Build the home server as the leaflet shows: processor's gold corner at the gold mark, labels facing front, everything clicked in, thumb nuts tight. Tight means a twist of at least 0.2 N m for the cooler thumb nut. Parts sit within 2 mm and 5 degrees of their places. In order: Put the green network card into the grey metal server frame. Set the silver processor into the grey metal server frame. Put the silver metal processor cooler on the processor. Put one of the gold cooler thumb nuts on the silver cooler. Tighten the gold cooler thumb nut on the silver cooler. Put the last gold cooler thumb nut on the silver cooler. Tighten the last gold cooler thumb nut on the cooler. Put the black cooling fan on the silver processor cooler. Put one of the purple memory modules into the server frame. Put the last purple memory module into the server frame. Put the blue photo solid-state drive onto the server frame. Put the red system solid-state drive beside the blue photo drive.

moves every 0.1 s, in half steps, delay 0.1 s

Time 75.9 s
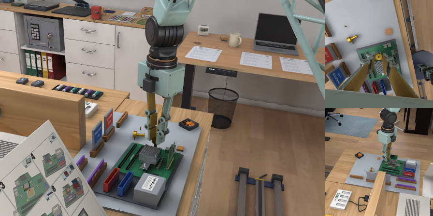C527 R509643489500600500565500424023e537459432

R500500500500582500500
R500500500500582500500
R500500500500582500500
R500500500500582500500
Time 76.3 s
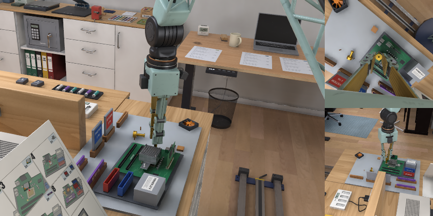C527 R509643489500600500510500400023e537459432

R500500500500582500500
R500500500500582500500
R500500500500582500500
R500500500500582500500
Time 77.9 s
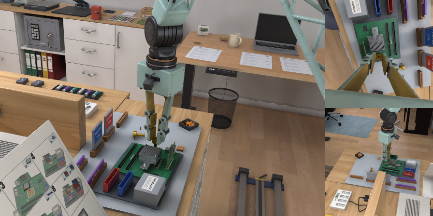C527 R509643489500600500428500569023e537459432

R500500500500584500500
R500500500500584500500
R500500500500582500500
R500500500500582500500
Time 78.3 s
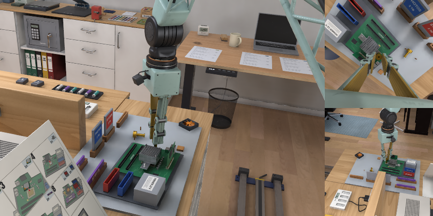C527 R509643489500600500481500598023e537459432

R500500500500582500500
R500500500500582500500
R500500500500582500500
R500500500500582500500
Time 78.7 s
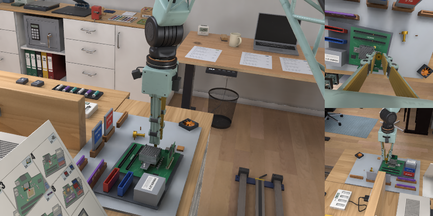C527 R509643489500600500541500591023e537459432

R500500500500582500500
R500500500500576500500
R500500500500548500500
hold
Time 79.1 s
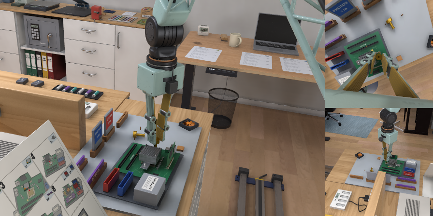C527 R509643489500600500580500560023e537459432

R500500500500502500500
hold
R500500500500500500510
R500500500500500500507
hold
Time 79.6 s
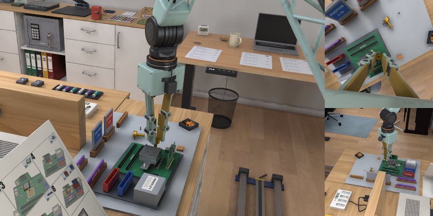C527 R509643489500600500581500559027e537459432

hold
R500500500500494500500
R500500500500466500500
R500500500500436500500
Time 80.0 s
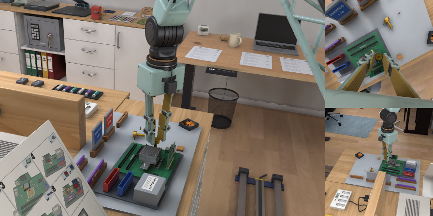C527 R509643489500600500578500563031e537459432

R500500500500420500500
R500500500500418500500
R500500500500418500500
R500500500500418500500
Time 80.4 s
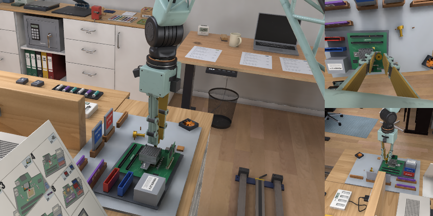C527 R509643489500600500531500595031e537459432

R500500500500418500500
R500500500500418500500
R500500500500418500500
R500500500500418500500
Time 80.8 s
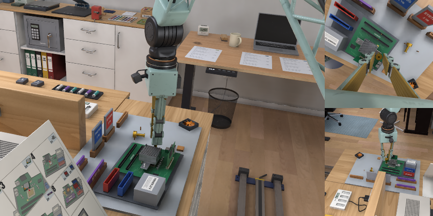C527 R509643489500600500471500596031e537459432

R500500500500418500500
R500500500500418500500
R500500500500420500500
R500500500500420500500
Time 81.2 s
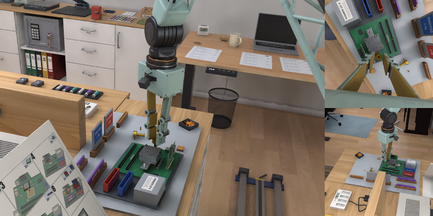C527 R509643489500600500422500562031e537459432

R500500500500418500500
R500500500500418500500
R500500500500418500500
R500500500500418500500
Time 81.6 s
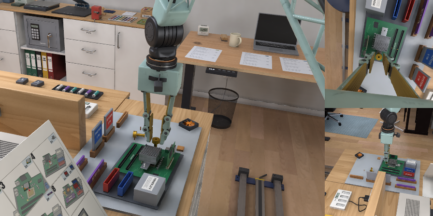C527 R509643489500600500400500507031e537459432

R500500500500420500500
R500500500500418500500
R500500500500418500500
R500500500500418500500
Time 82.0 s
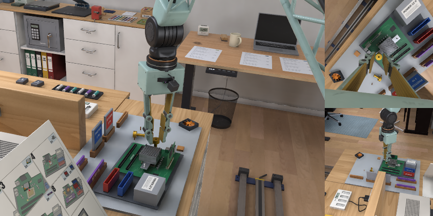C527 R509643489500600500414500449031e537459432

R500500500500420500500
R500502500500420500500
R500502500500418500500
R500500500500418500500
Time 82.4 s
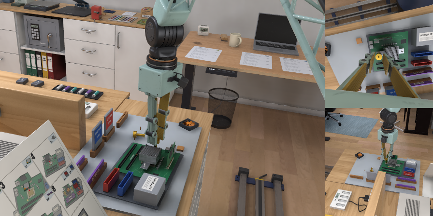C527 R508643489500600500458500409031e537459432

R500498500500418500500
R500500500500418500500
R500500500500418500500
R500500500500420500500
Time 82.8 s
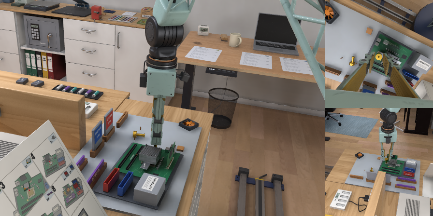C527 R508643489500600500518500402031e537459432

R500500500500420500500
R500500500500418500500
R500500500500418500500
R500500500500418500500
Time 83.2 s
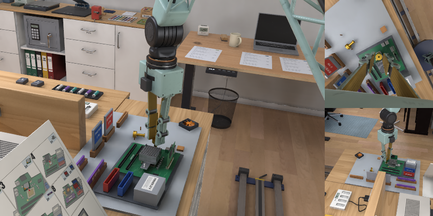C527 R509643489500600499571500429031e537459432

R500500500500418500500
R500500500500418500500
R500500500501418502500
R500500500501418502500
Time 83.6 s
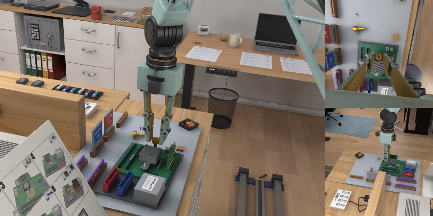C527 R508643489500600500598500482031e537459432

R500500500500424500500
R500500500500452500500
hold
hold
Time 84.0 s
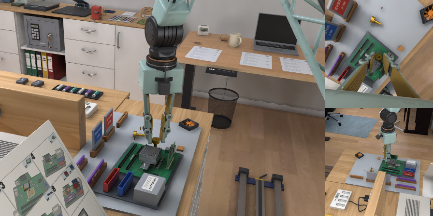C527 R508643489500600500596500526031e537459432

R500500500500502500469
hold
hold
hold
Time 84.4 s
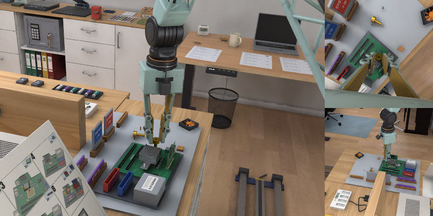C527 R509643489500600500597500526024e537459432

hold
hold
R500500500500534500500
R500500500500568500500
R500500500500582500500
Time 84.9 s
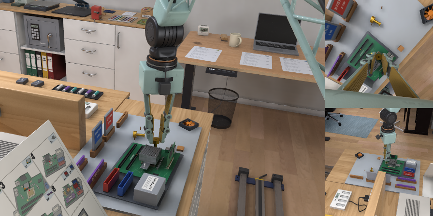C527 R509643489500600500600500509024e537459432

R500500500500580500500
R500500500500580500500
R500500500500582500500
R500500500500582500500
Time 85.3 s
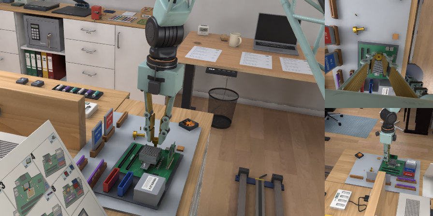C527 R509643489500600500587500451024e537459432

R500500500500582500500
R500500500500582500500
R500500500500582500500
R500500500500582500500
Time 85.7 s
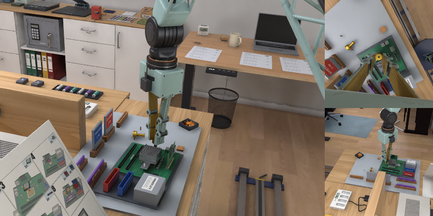C527 R509643489500600500544500410024e537459432

R500500500500582500500
R500500500500582500500
R500500500500582500500
R500500500500582500500
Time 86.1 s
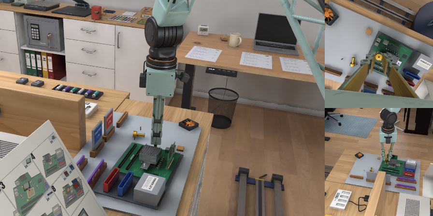C527 R509643489500600500485500401024e537459432

R500500500500582500500
R500500500500582500500
R500500500500580500500
R500500500500580500500
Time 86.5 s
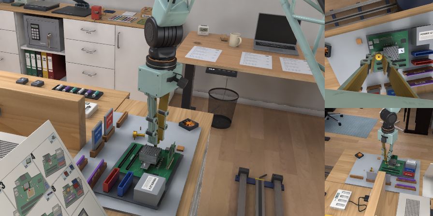C527 R509643489500600500431500427024e537459432

R500500500501582502500
R500500500501582502500
R500500500500582500500
R500500500498582501500
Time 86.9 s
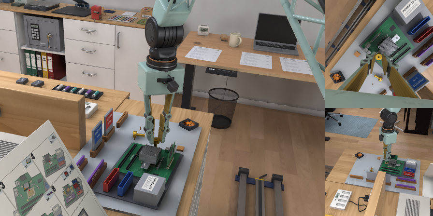C527 R509643489500600501402500479024e537459432

R500500500498582501500
R500500500500582500500
R500500500500582500500
R500500500500582500500
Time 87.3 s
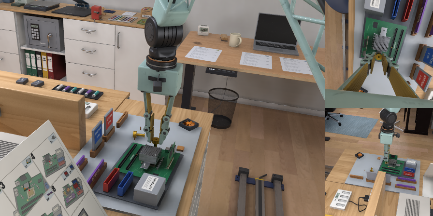C527 R509643489500600500408500539024e537459432

R500500500500582500500
R500500500500582500500
R500500500500582500500
R500500500500582500500
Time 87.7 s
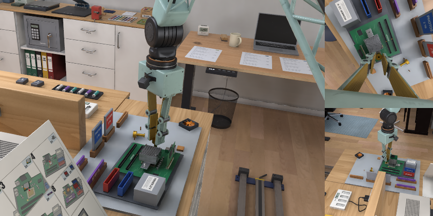C527 R509643489500600500446500584023e537459433

R500500500500584500500
R500500500500584500500
R500500500500584500500
R500500500502584499500
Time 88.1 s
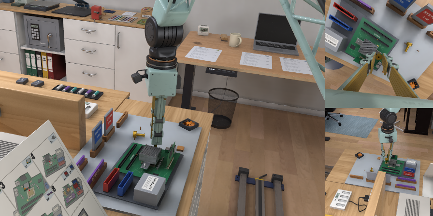C527 R509643489500600499503501600025e537459433

R500500500502584499500
R500500500500582500500
R500500500498584501500
R500500500500578500500
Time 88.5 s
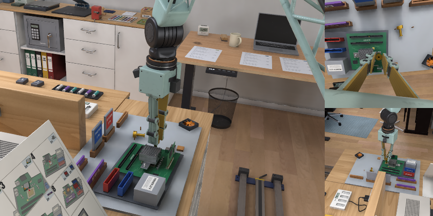C527 R509643489500600500560500580024e537459433

R500500500502548499500
R500500500500518500500
R500500500498504501500
hold
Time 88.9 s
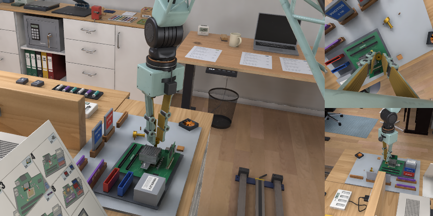C527 R509643489500600500580500560024e537459433

R500500500503502501510
R500500500501502502507
R500500500500500500500
hold
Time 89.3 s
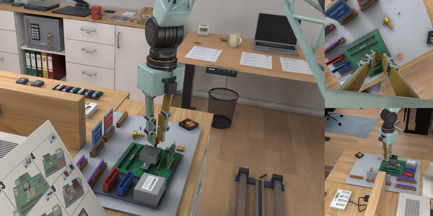C527 R509643489499600500581500559031e537459432

hold
hold
R500500500500466500500
R500500500500432500500
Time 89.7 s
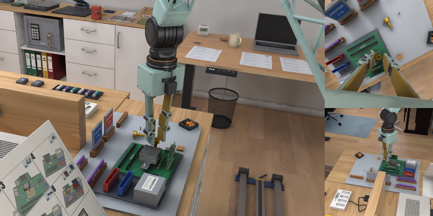C527 R509643489500600500579500561031e537459432

R500502500500418500500
R500502500500418500500
R500502500500416500500
R500500500500416500500
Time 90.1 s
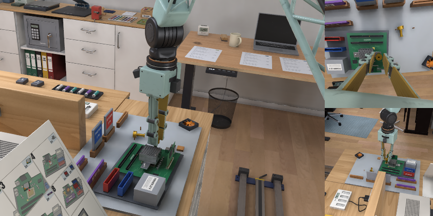C527 R509643489500600500531500595031e537459433

R500502500500418500500
R500502500500428500500
R500502500500458500500
R500500500500486500500
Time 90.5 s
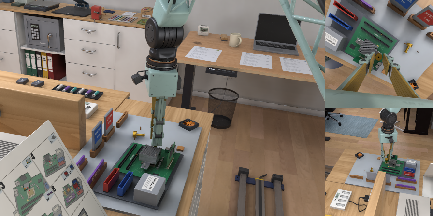C527 R509644489500600500476500597031e537459433

hold
R500500500500502500469
R500500500
R500500500500500500500
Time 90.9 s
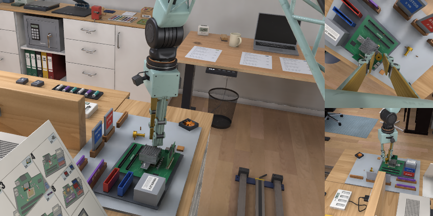C527 R509644489500600500474500597026e537459433

hold
hold
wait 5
R501500502500534500500
R501500502500568500500
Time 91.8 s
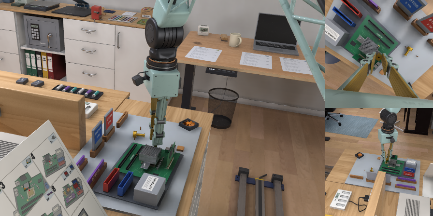C527 R509644489500600500476500597023e537459433

R499500503500584500500
R498500501500586500500
R499500503500586500500
R501500502500584500500
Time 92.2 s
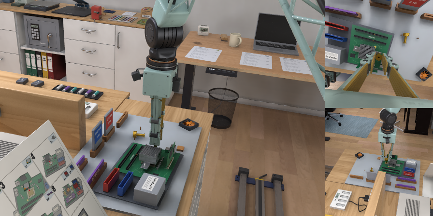C527 R508644489500600499535501594024e537460433

R501500502502586499500
R500500500502574499500
R500498500502542499500
R500500500500516500500
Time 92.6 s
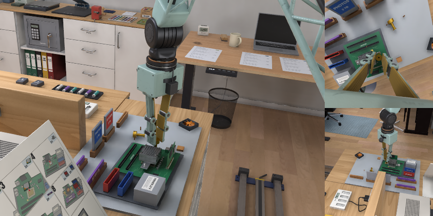C527 R508644489500600500579500562024e537459433

hold
hold
R500498500500500500510
R500498500503500501507
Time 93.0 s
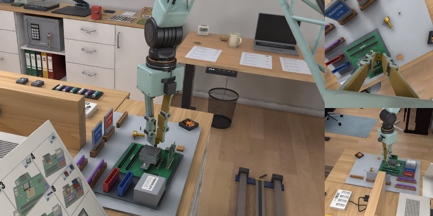C527 R508644489500600499580500560024e537460433

hold
R502500499
hold
hold
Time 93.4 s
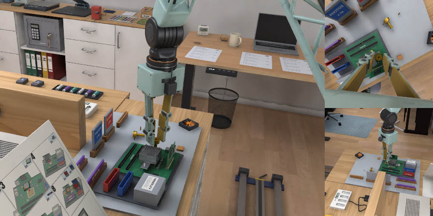C527 R509644490500600501580500560031e537459433

hold
R498476501
R495454504497498499504
R487456517491486493500
